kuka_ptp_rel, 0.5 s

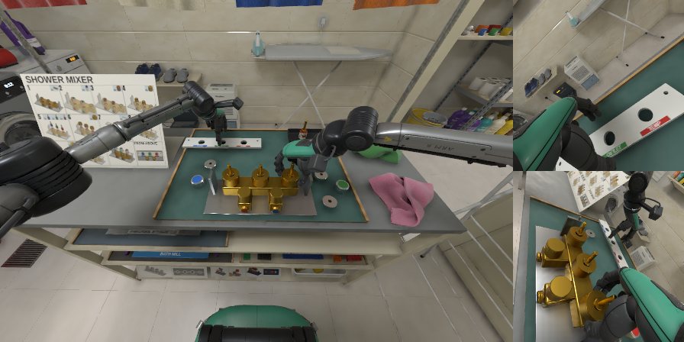R joints 101 58 -100 120 -104 48 -160, 472 -92 82, 0 -1 -100, 67 74 -1, 47, tips 15 14 124, 24 77 125, 6 77 126, -10 40 66, -21 39 60. L joints 84 28 -77 68 51 -62 43, 699 143 57, 0 0 -100, -100 1 0, 72, tips 15 -3 125, 24 -90 125, 6 -90 126, -10 -40 66, -21 -39 60. Torso joints 221. Base. Head 1 39. Camera 151 1 450, 68 1 -74, 1 -100 0

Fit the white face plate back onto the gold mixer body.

R: PTP_REL {A1 0.01, A2 -0.02, A3 0.00, A4 0.08, A5 -0.25, A6 0.07, A7 0.43}
R: GRIP(42.8)
R: SET_thumb({thumb_x 0.0, thumb_y 3.5, thumb_z -0.5})
R: SET_index({index_x 0.1, index_y 1.9, index_z 0.0})
R: SET_middle({middle_x 0.0, middle_y 2.0, middle_z 0.1})
L: PTP_REL {A1 -2.28, A2 -0.62, A3 -0.49, A4 -1.23, A5 -1.90, A6 2.24, A7 1.21}
L: GRIP(63.3)
L: SET_thumb({thumb_x -0.3, thumb_y -3.7, thumb_z 0.0})
L: SET_index({index_x 0.0, index_y 5.2, index_z 0.0})
L: SET_middle({middle_x 0.0, middle_y 5.2, middle_z 0.0})
